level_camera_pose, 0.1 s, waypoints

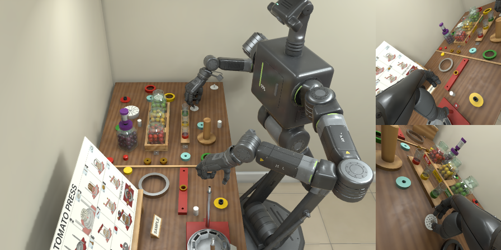R 37 1155 1604, -1 100 0, -84 -1 -54, 15, tips 15 32 124, 24 62 126, 7 61 125, -10 41 66, -21 39 59. L 94 983 923, 0 100 0, 91 1 -42, 60, tips 15 -9 124, 24 -85 125, 6 -85 125, -10 -40 66, -21 -39 59. Base. Camera 1191, 0 63 78, 100 0 0
R509789651499600500416499446015t500500500i500500500m500500500r500500500l500500500 L523746481500600500591501458060t500500500i500500500m500500500r500500500l500500500 B500500500

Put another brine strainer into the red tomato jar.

R509791651499600500416499446002t500506500i500492500m500493500r500500499 L523746481500600500591500459060i500499500l501500500 B500501500
